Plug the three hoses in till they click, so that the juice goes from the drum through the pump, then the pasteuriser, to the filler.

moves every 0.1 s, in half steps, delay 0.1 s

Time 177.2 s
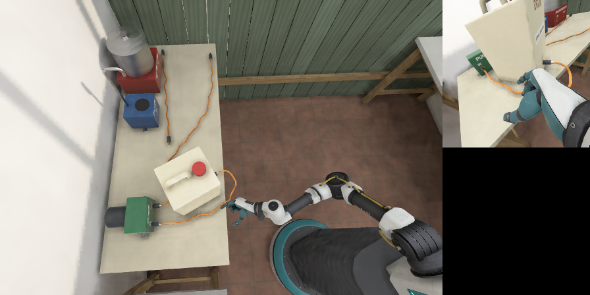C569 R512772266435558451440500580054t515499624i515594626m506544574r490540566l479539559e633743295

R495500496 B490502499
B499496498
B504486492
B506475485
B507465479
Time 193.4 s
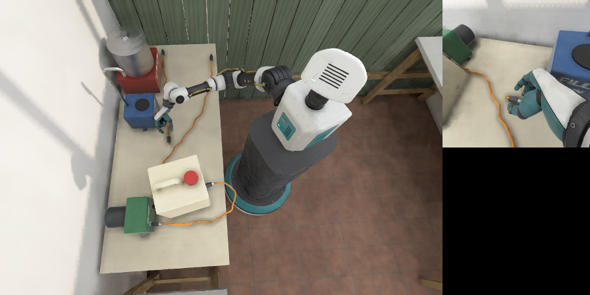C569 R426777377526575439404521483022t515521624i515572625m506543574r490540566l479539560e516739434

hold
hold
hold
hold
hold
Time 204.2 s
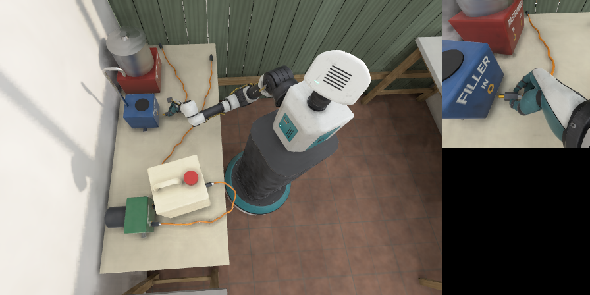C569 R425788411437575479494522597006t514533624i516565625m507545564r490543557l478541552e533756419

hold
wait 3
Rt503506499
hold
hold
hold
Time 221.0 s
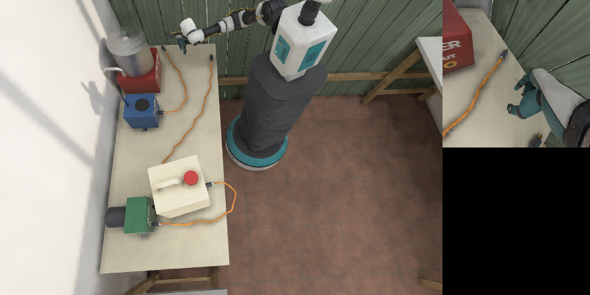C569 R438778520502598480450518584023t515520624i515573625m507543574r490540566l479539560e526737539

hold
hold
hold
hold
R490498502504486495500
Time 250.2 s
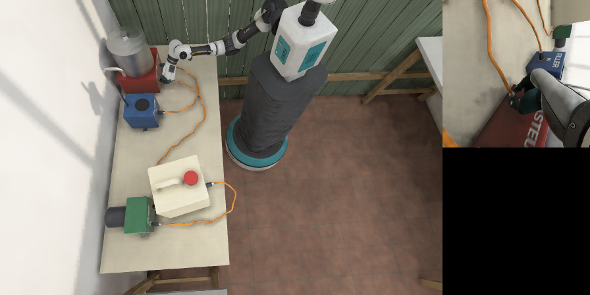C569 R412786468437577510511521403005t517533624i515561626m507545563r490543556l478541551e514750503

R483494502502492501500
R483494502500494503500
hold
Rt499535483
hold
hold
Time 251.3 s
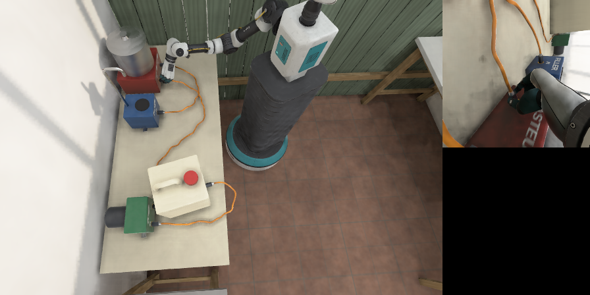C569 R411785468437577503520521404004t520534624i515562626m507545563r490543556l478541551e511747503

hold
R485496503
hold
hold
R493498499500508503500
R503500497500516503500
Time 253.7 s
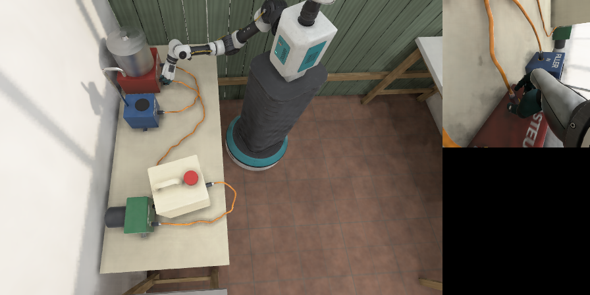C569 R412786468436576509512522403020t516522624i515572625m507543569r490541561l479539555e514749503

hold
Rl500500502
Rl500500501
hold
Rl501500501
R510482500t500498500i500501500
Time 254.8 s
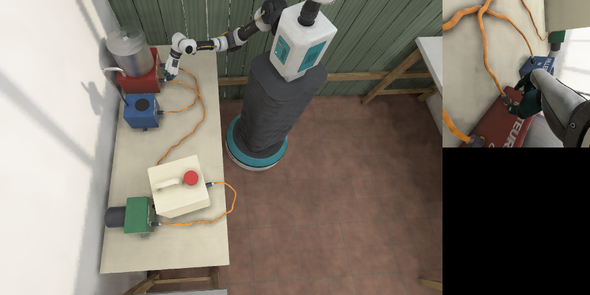C569 R420774469437577510512522403023t515520624i515573625m506543574r490540566l479540559e517750510

R573442502499502492500
R563452502501502493500
R543468501501500493500
R520484501
hold
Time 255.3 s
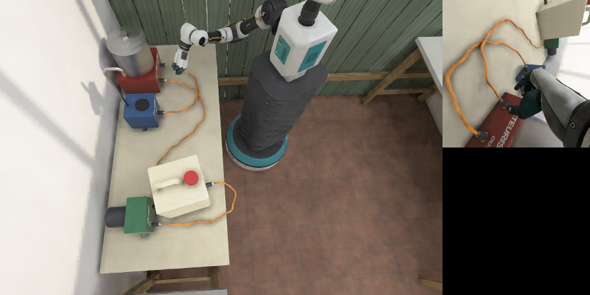C569 R436762470441580511512522403023t515520624i515573625m506543574r490540566l479540559e521746523

R500498497
hold
hold
hold
hold
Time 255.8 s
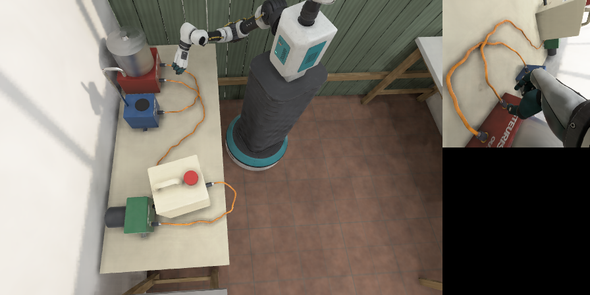C569 R435762470442581511512522403023t515520624i515573625m506543574r490540566l479540559e521746524

hold
hold
hold
hold
hold
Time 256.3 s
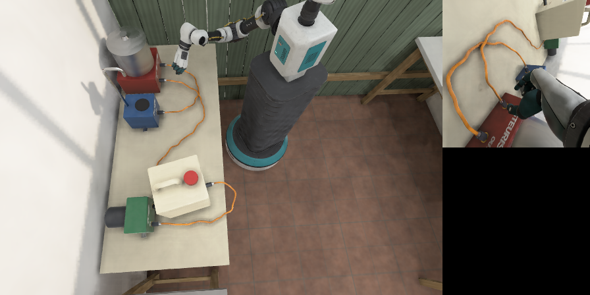C569 R435762470442581511512522403023t515520624i515573625m506543574r490540566l479540559e521746524

done
